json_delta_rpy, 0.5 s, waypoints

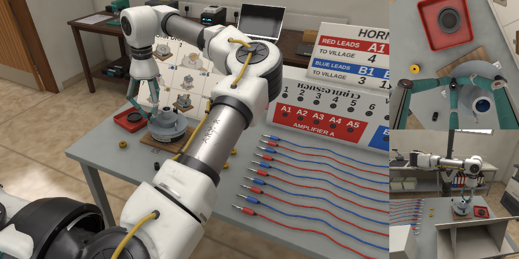R 603 25 912, 0 0 -100, 39 -92 0, 11, tips 0 -12 199, 9 5 199, -11 6 199. Base. Camera 0 -333 1385, 75 25 -61, 32 -95 0

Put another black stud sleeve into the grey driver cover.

{"arm": {"position": {"x": -0.2, "y": 0.1, "z": -18.0}, "grip": 0.00, "thumb": {"thumb_x": 0.0, "thumb_y": 8.9, "thumb_z": -3.3}, "index": {"index_x": -11.4, "index_y": -6.2, "index_z": -4.9}, "middle": {"middle_x": 12.1, "middle_y": -6.7, "middle_z": -5.1}}, "base": {"forward": -0.1, "left": -0.1, "turn_left": 0.0}}
